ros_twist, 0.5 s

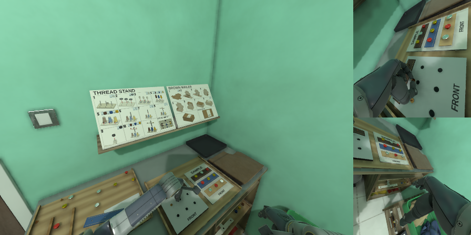R 345 -364 107, 5 -4 -100, 95 -31 6, 96, tips 15 -12 123, 21 106 124, 4 106 125, -13 107 122, -28 104 102. L 567 -69 37, 0 0 -100, -96 30 0, 1, tips 17 -35 106, 19 -56 108, 7 -44 66, -10 -42 58, -22 -41 53. Base. Camera 126 -11 635, 94 -10 -34, -10 -99 0

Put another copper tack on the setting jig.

right_twist: {linear: {x: 0.000, y: 0.000, z: 0.000}, angular: {x: 0.00, y: 0.00, z: 0.00}}
right_gripper: {position: 0.096}
right_thumb: {thumb_x: 0.000, thumb_y: 0.000, thumb_z: 0.000}
right_index: {index_x: 0.000, index_y: 0.000, index_z: 0.000}
right_middle: {middle_x: 0.000, middle_y: 0.000, middle_z: 0.000}
right_ring: {ring_x: 0.000, ring_y: 0.000, ring_z: 0.000}
right_little: {little_x: 0.000, little_y: 0.000, little_z: 0.000}
left_twist: {linear: {x: -0.003, y: 0.000, z: -0.040}, angular: {x: 0.00, y: 0.00, z: 0.00}}
left_gripper: {position: 0.001}
left_thumb: {thumb_x: -0.002, thumb_y: 0.006, thumb_z: 0.003}
left_index: {index_x: -0.001, index_y: -0.005, index_z: 0.004}
left_middle: {middle_x: 0.000, middle_y: 0.000, middle_z: 0.000}
left_ring: {ring_x: 0.000, ring_y: 0.000, ring_z: 0.000}
left_little: {little_x: 0.000, little_y: 0.000, little_z: 0.000}
cmd_vel: {linear: {x: 0.000, y: 0.000}, angular: {z: 0.000}}
